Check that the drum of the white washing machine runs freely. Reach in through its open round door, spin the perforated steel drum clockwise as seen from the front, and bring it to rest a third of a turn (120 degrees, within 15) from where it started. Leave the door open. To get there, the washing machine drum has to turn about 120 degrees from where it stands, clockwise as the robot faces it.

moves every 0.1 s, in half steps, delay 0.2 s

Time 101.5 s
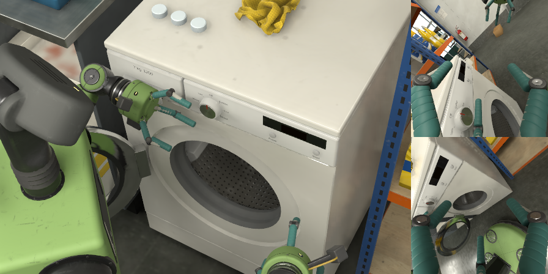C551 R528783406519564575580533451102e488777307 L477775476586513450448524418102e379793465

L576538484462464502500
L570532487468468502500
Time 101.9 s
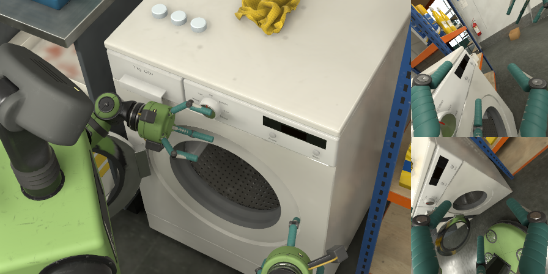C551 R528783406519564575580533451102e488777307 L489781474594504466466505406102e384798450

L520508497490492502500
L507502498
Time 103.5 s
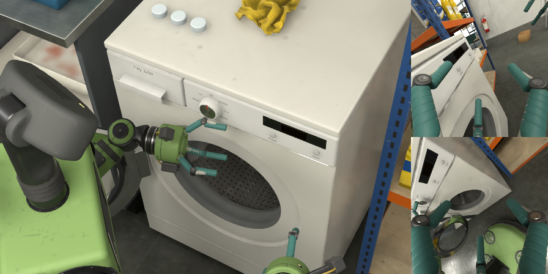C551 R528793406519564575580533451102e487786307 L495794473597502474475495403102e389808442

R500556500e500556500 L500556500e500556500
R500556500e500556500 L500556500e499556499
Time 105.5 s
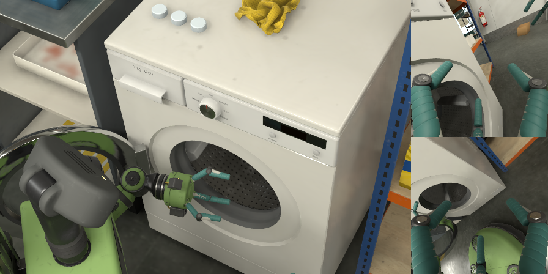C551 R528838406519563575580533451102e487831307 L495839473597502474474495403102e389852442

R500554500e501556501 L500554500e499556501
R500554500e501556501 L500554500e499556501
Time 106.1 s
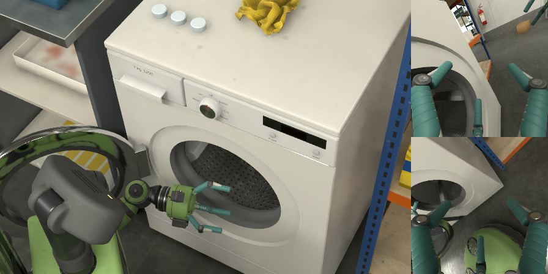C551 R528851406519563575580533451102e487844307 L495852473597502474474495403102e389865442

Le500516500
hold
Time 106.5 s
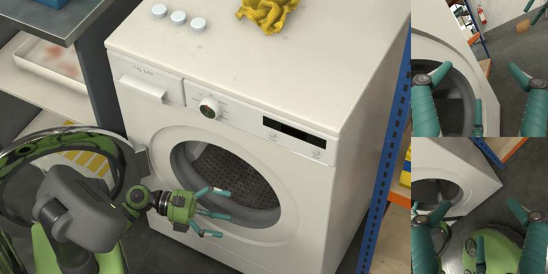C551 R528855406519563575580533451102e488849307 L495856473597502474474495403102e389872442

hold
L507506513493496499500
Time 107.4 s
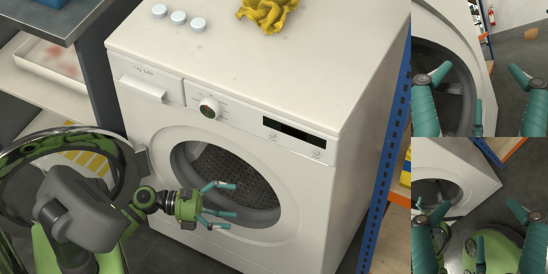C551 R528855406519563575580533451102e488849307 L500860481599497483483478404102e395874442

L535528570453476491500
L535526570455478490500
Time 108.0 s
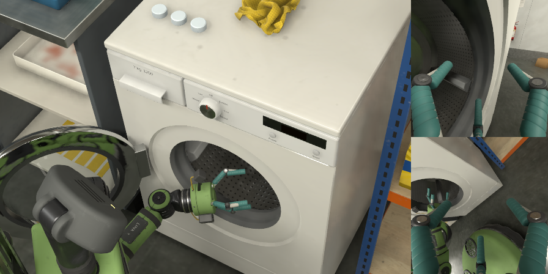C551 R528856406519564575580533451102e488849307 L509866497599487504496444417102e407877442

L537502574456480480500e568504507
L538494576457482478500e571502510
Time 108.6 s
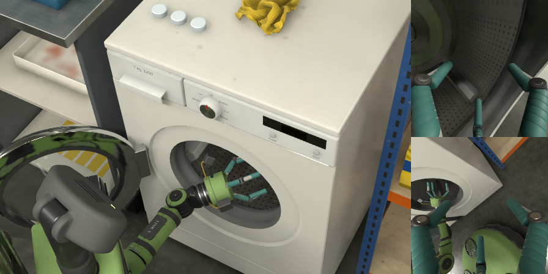C551 R528856406519564575580533451102e488849307 L517868515594477526496419442102e422878443

L531462577467490462500
L525458575471490461500
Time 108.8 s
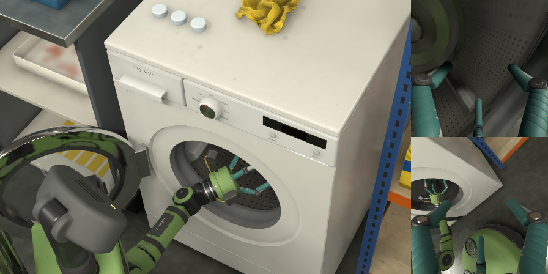C551 R528856406519564575580533451102e488849307 L520866521591473532492413451102e428877445

L518454573475492457500
L510452571478492454500
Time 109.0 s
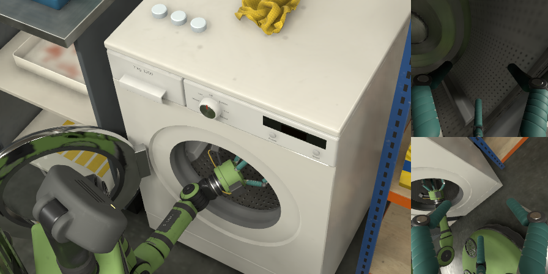C551 R528856406519563575580533451102e488849307 L523863527587468537484410459102e434877447

L501450568484494451500
L490450565488494449500
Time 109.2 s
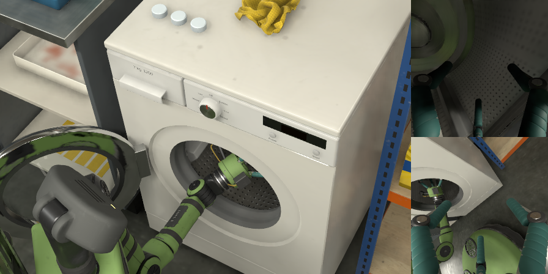C551 R528856406519563575580533451102e488849307 L525860532582461542475410465102e440875450

L481448560493494449500
L474446556499496449500
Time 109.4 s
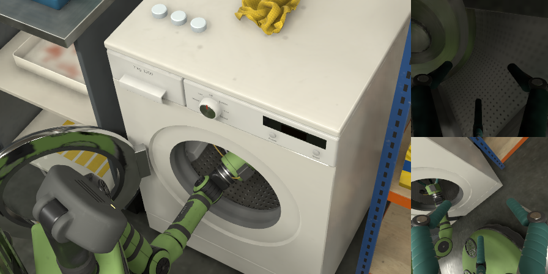C551 R528856406519563575580533451102e488849307 L525856538576453546464412470102e446873452

L468444553502496449500
L464444549508496449500
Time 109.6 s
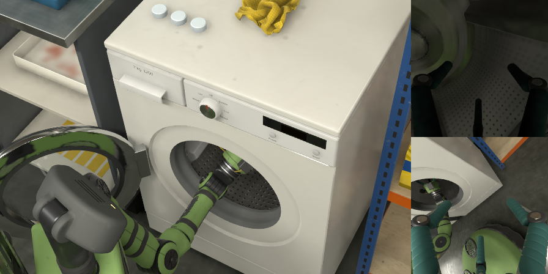C551 R528856406519563575580533451102e488849307 L524852543568444548452417471102e451871456

L464442540512496450500
L465436530516498452500
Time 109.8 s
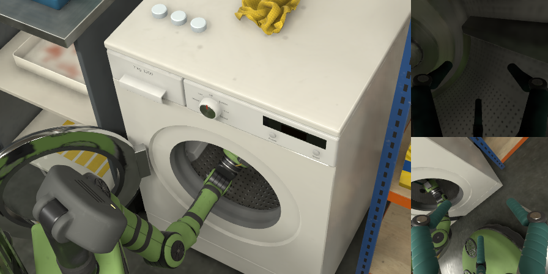C551 R528856406519563575580533451102e488849307 L522848547559435548441425470102e455869460

L474426522522498454500
L483418512526498456500
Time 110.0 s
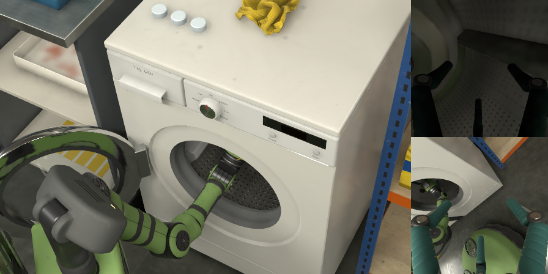C551 R528856406519563575580533451102e488849307 L519843551549427547432434468102e458866465

L493420502526498461500
L501426496522498468500
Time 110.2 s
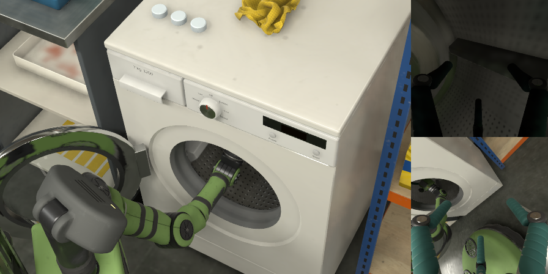C551 R528856406519563575580533451102e488849307 L517838552539419543424445465102e461863470

L504440493518498476500
L503454494514498483500
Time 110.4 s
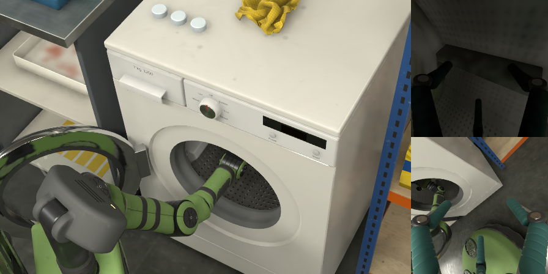C551 R528856406519563575580533451102e488849307 L516831553529412537419457460102e464859476

L501472496
hold
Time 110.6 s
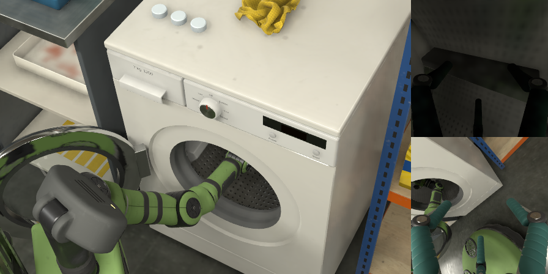C551 R528856406519563575580533451102e488849307 L516826553522408532416465458102e466855480

L501494499
hold
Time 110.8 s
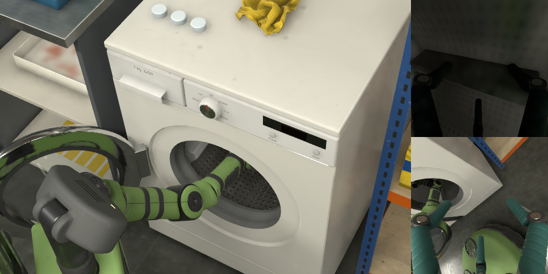C551 R528856406519563575580533451102e488849307 L516823552518406530415470456102e467853482

hold
hold
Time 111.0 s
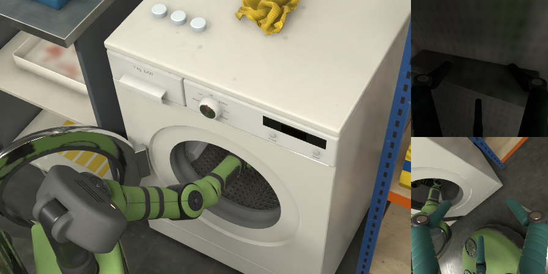C551 R528856406519563575580533451102e488849307 L516823552518406529415471456102e467853482

L501500499500500500466
L504500499501500501500
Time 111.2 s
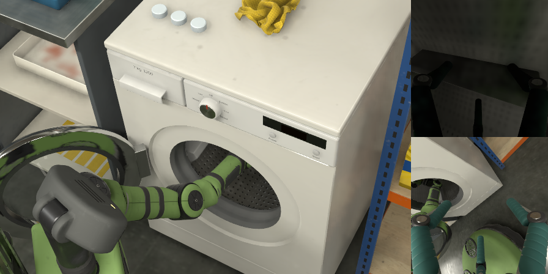C551 R528856406519563575580533451102e488849307 L516822552518406529415471456102e467853482

L511500494504500507500
L525498488507502513500
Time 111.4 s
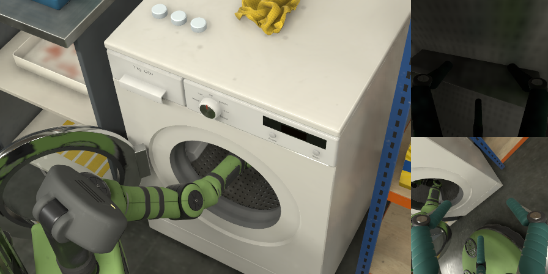C551 R528856406519563575580533451102e488849307 L516822552518406529415471456100e467853482

L538496481513500521500
L550498474517500528500
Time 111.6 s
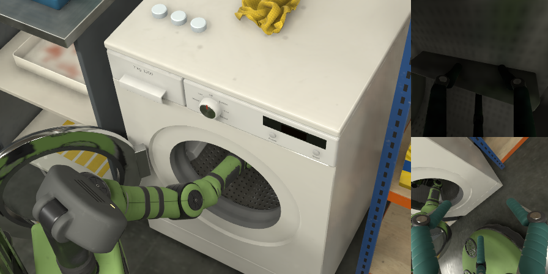C551 R528856406519564575580533451102e488849307 L517823552518406528415471456069e467853483

L566504463520498536500
L577510455525498543500
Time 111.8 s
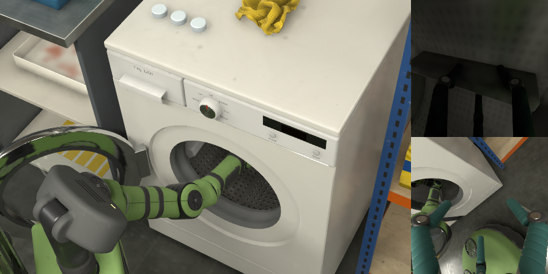C551 R528856406519564575580533451102e488849307 L519823550522406526416468456069e467853483

L581516450528498546500
L581524450528500546500
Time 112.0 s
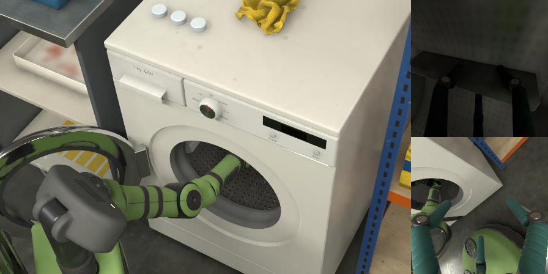C551 R528856406519564575580533451102e488849307 L523823548530407521419464454069e466853484

L580530452528500546500e496504499
L576536453529500545500e496504499
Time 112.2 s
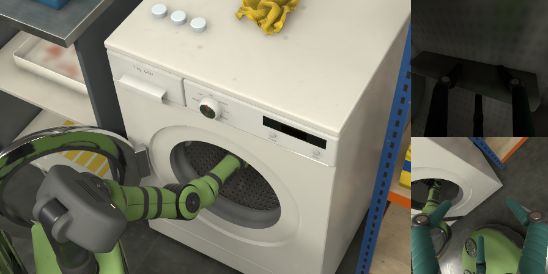C551 R528856406519564575580533451102e488849307 L529825544541410514424457451069e465854483

L574542455529500545500e494504500
L571546455529500545500e492506503
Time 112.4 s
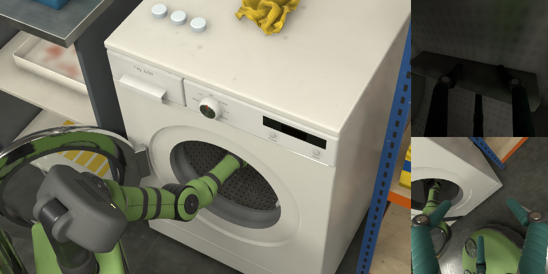C551 R528856406519564575580533451102e488849307 L535827541552415508430452448069e464855484

L567552456529498545500
L564558459529498545500
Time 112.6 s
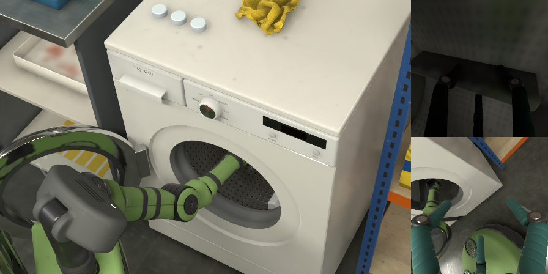C551 R528856406519564575580533451102e488849307 L541830537563422501436447444069e464855484

L560564461529500545500
L556568462529500545500
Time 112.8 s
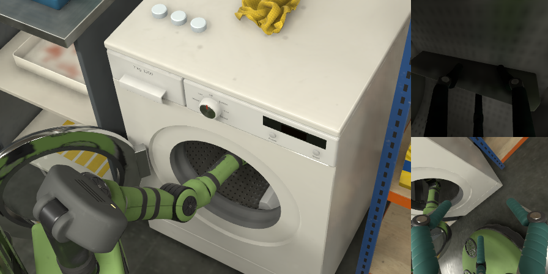C551 R528856406519564575580533451102e488849307 L546835534572431496443444440069e462856484

L553572465529500545500
L549578467529500545500
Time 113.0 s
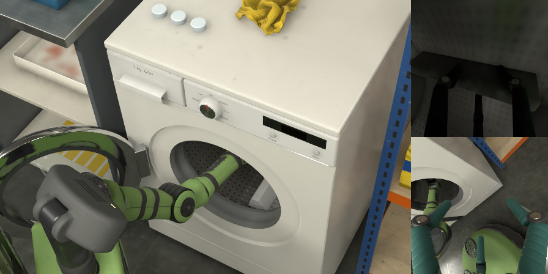C551 R528856406519564575580533451102e488849307 L551840532580441491450442435069e461857485

L543582470529500545500
L538584472529500545500
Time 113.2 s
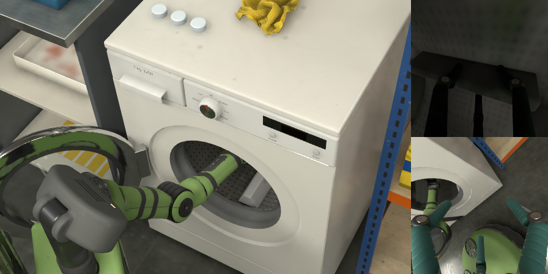C551 R528856406519564575580533451102e488849307 L554846529587452487457441431070e460857485

L532588475529500545500
L528590480529500545500
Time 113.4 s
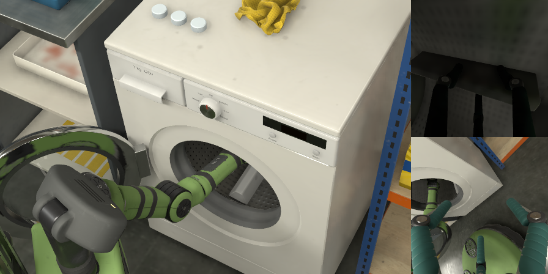C551 R528856406519564575580533451102e488849307 L557852528592465483465442427070e459857486

L522594483529500545497
L517596486530500543500e496500504
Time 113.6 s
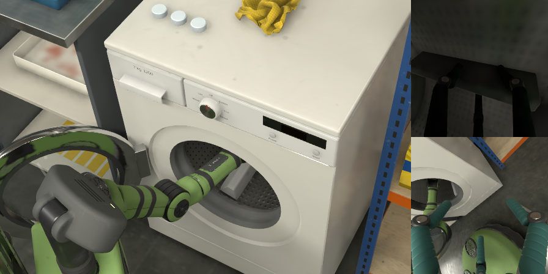C551 R528856406519564575580533451102e488849307 L560859526596478481472444422070e458858487

L510596490530500543500e497500506
L504598493532500545500
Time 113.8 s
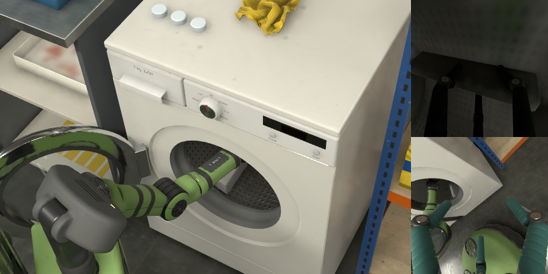C551 R528855406519564575580533451102e488849307 L561866525598492480479447418070e456858488

L499596496532502545500
L493596499530502543500
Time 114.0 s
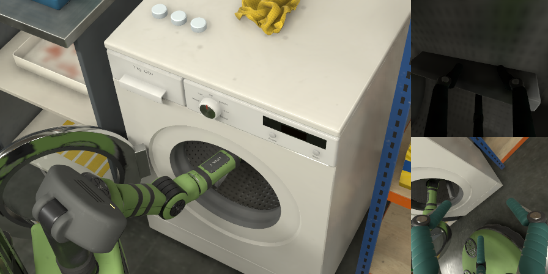C551 R528856406519564575580533451102e488849307 L561873525598505480485450414070e456858489

L489588503528502541500
L487580504526502536500
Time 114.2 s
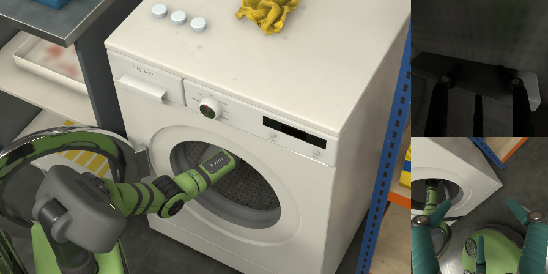C551 R528855406519564575580533451102e488849307 L561881525596519481491456411070e455857490

L489564503522502529500
L492548500517502519500
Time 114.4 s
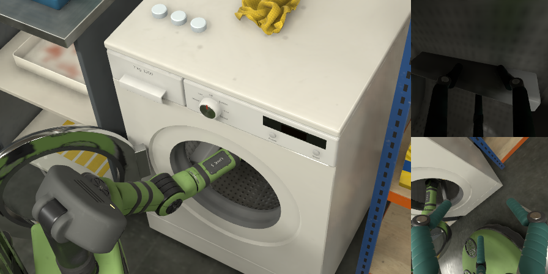C551 R528855406520563575580533451102e488849307 L560888526593532482496461408070e454857492

L497530497512502511500
L503518494
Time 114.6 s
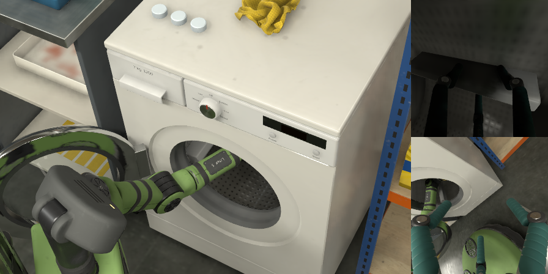C551 R528855406520563575580533451102e488849307 L558893527589542484499467406070e454856493

hold
hold
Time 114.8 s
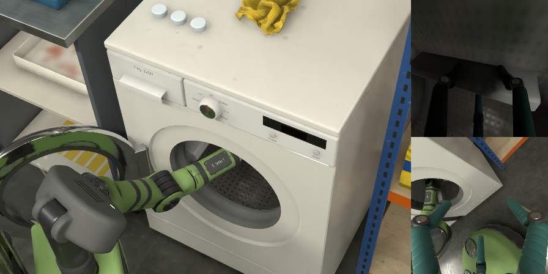C551 R528855406520563575580533451102e488849307 L557896528587546486501469405070e453856493

hold
L506506494504500499532
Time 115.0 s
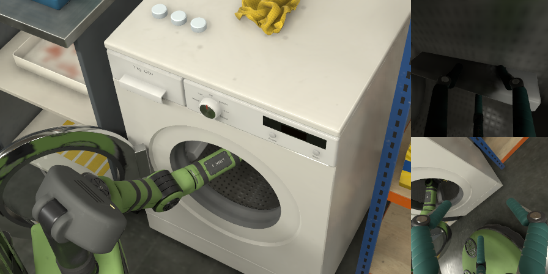C551 R528855406520563575580533451102e488849307 L557896528587547486501470405070e453856494

L504504496504498496500
L496496501504492493500
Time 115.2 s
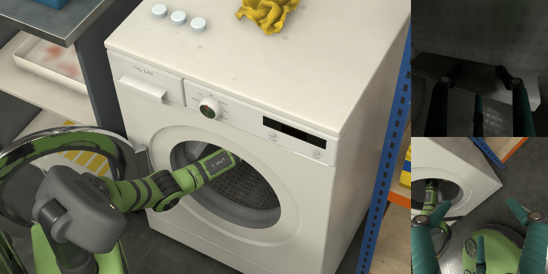C551 R528855406520563575580533451102e488849307 L557896528587547486501470405071e453856494

L487488507504486490500
L478482517505478486500
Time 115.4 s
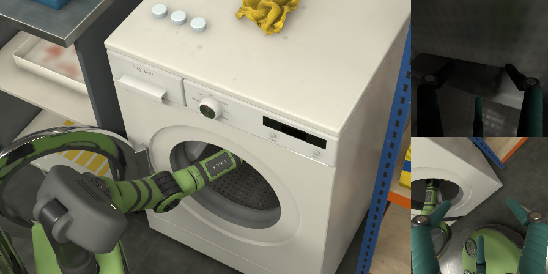C551 R528856406519564575580533451102e488849307 L558897527587547487501471404102e453856493

L471476522507474481500e446548467
L459470528508468477500e437552459
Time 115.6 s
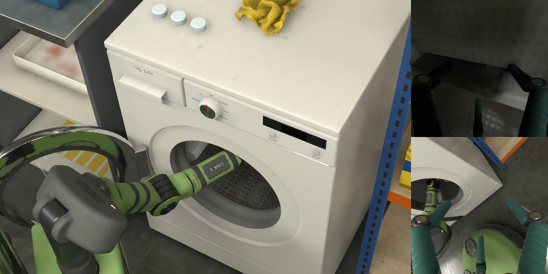C551 R528856406519563575580533451102e488849307 L557895528589545491504472404102e451859492

L448464531509464476500
L433462532512460476500
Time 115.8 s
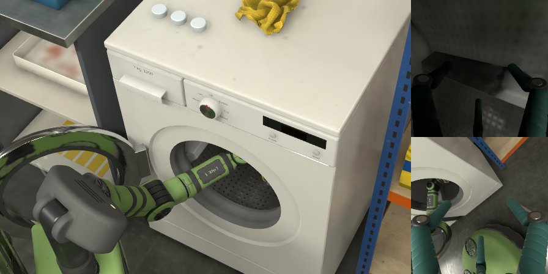C551 R528856406519563575580533451102e488849307 L554894530592540498510474404102e447862490

L418460527515460473500
L401460507518462473500
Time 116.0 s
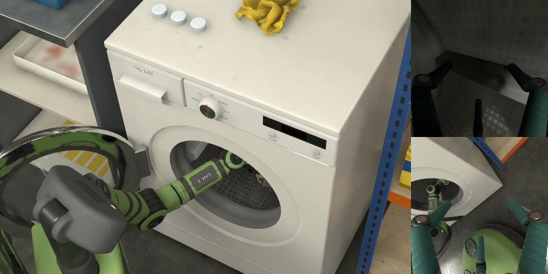C551 R528856406519563575580533451102e488849307 L550891532594534508518475405102e442866487

L389462485519464471500
L383466460519470474500
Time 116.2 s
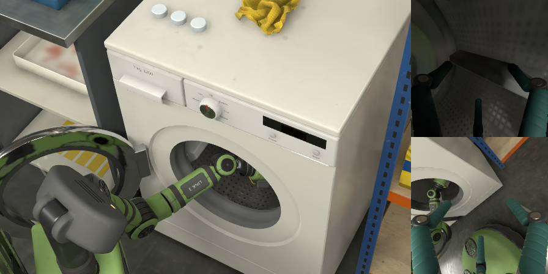C551 R528856406519563575580533451102e488849307 L544888534594527520526478406102e436870483

L384472438519476477500
L390480419519482483500
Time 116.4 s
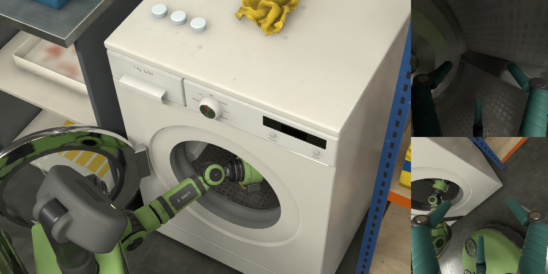C551 R528856406519563575580533451102e488849307 L535885533593519530534480408102e428874476

L398486404518488487500
L406490393515492490500
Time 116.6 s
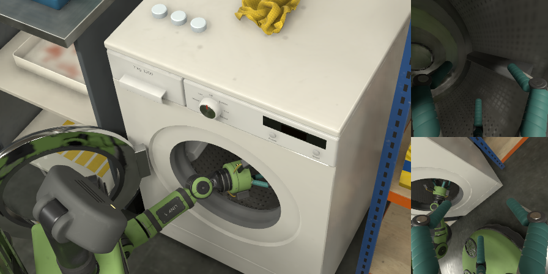C551 R528856406519563575580533451102e488849307 L526883528592512537539483409102e420877467

L413494386514496491500
L417496381513498493500
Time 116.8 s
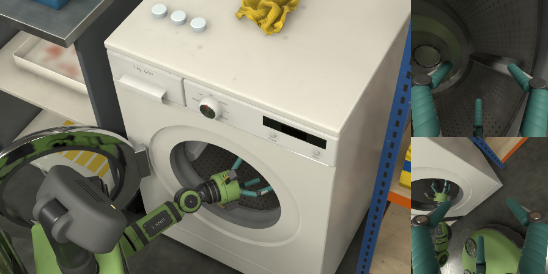C551 R528856406519563575580533451102e488849307 L518882521591507541541486410102e411878459

L421496377511500494500
L424496377510500496500
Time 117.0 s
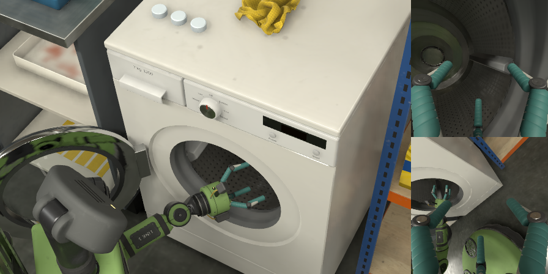C551 R528856406519563575580533451102e488849307 L511881512591503542542489410102e402877452

L427496380510502496500
L436498394508502497500
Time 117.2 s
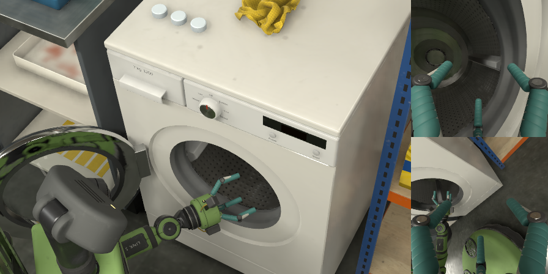C551 R528856406519563575580533451102e488849307 L505881503590501543543491410102e393874448

L449498415507502498500
L468500444
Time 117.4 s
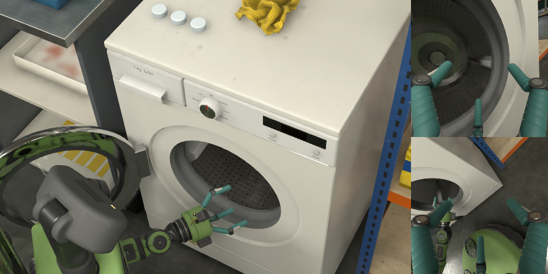C551 R528856406519563575580533451102e488849307 L499880494590499543543493410102e385870445

hold
hold
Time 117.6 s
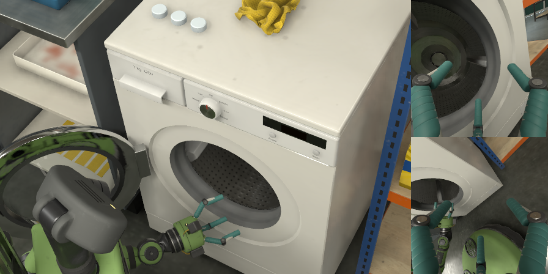C551 R528856406519563575580533451102e488849307 L495880487590497543543494410102e378866445

hold
hold
